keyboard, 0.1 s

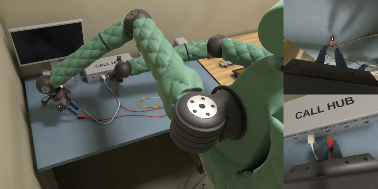R -109 1005 1195, -25 77 59, 92 0 39, 17. L -281 978 902, 55 84 4, -7 0 100, 28. Base. Camera 1042, 3 69 73, 100 -5 0

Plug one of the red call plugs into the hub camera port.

R> a1 r1 w2 x17
